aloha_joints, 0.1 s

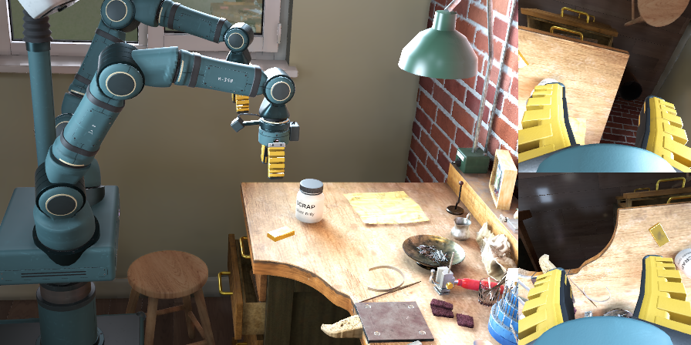R joints -7 20 -8 83 -18 78 3, 553 -271 423, 0 0 -100, -1 100 0, 66. L joints -15 18 0 91 -22 75 22, 531 153 432, 5 1 -100, -1 100 1, 67. Torso joints 96. Camera 272 -1744 1075, 15 90 -41, 99 -15 5
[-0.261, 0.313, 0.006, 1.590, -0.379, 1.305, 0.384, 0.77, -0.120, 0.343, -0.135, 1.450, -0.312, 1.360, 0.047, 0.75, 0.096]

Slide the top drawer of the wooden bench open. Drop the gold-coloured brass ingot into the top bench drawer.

[-0.261, 0.242, -0.021, 1.846, -0.472, 0.983, 0.505, 0.32, -0.127, 0.368, -0.121, 1.470, -0.313, 1.332, 0.028, 0.71, 0.096]
